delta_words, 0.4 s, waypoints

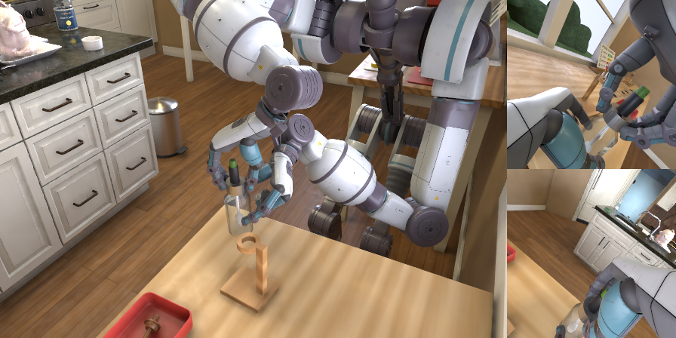R -45 498 714, 0 100 -1, -95 0 32, 33, tips 16 30 153, 31 85 154, 6 81 154. L -34 574 718, -79 46 -39, -46 -5 89, 34, tips 22 -21 153, 22 -95 155, 9 -56 79. Base. Camera 636, -1 54 84, 100 1 0

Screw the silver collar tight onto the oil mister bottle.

R left 1 up 1 near 1 cw 1 open 4t500497500i500503500m500503500 L right 1 tipaway 0 open 2t500503500i500498500m500500500 B500500500
